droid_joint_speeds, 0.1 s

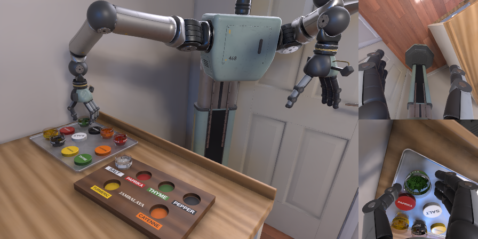R joints 116 62 94 100 62 7 38, -26 -686 45, 0 0 -100, 37 93 0, 68, tips 0 -44 145, 23 41 146, 0 42 146, -23 42 147. L joints 126 19 -109 105 -75 31 -95, 482 56 275, 0 0 -100, 0 -100 0, 126, tips 0 76 145, 23 -74 147, 0 -74 147, -23 -74 147. Torso joints 794. Base. Camera 1079 -522 502, -89 23 -39, 23 97 5

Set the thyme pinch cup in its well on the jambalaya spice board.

[0.00, 0.01, 0.01, 0.00, -0.01, -0.01, -0.01, 0.46, 0.000, 0.000, 0.000, 0.000, 0.000, 0.000, 0.000, 0.000, 0.000, 0.000, 0.000, 0.000, 0.00, 0.00, 0.00, 0.00, 0.00, 0.00, 0.00, 0.00, 0.000, 0.000, 0.000, 0.000, 0.000, 0.000, 0.000, 0.000, 0.000, 0.000, 0.000, 0.000, 0.000, 0.000, 0.000, 0.00]
